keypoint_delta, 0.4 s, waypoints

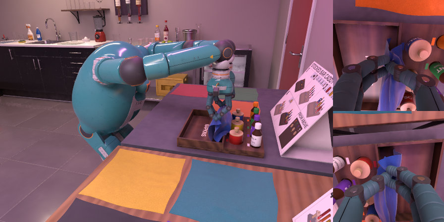R 182 359 807, -1 100 0, -95 -1 32, 0, tips 0 -4 145, 12 4 147, -12 1 145. L 238 375 981, 0 100 0, 95 0 -31, 0, tips 0 4 142, 12 -6 145, -12 -7 146. Base. Camera 485, -1 38 92, 100 2 0

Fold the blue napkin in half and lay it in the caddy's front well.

R481526506493501503493500503t500529480i500475486m500480488 L484524505492500502492499502t500486492i500512495m500514494 B500500500
